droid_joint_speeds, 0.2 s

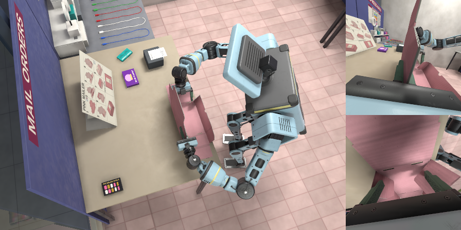R joints 85 26 -58 91 84 -87 126, 509 -58 49, -16 47 -87, -95 -31 0, 108. L joints 51 50 -31 103 -41 42 -86, 518 168 138, 31 -95 1, -95 -31 -4, 3. Torso joints 378. Base. Camera 600 803 1682, -2 -42 -91, -100 -2 3

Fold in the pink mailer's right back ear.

[0.13, -0.48, -0.24, -0.11, -0.35, -0.04, 0.38, 0.00, 0.00, 0.00, 0.00, 0.00, 0.00, 0.00, 0.00, 1.00, 0.000, 0.000, 0.000, 0.00]
